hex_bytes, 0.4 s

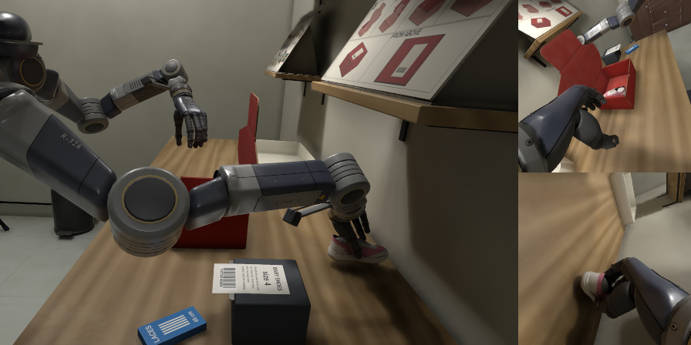R 230 348 640, 50 87 5, -8 -1 100, 31, tips 15 23 124, 21 69 125, 4 68 125, -13 63 122, -28 65 109. L -195 231 967, 3 98 -19, -60 17 78, 69, tips 15 -5 124, 21 -89 126, 4 -89 125, -12 -89 122, -27 -88 110. Base. Camera 1193, 3 30 95, 100 -9 0

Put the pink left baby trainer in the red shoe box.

6B68065BA6648098EFD5880080080080080080080080080080080080080080080080080080080080080047A800800800800800800800800800800800800800800800800800800
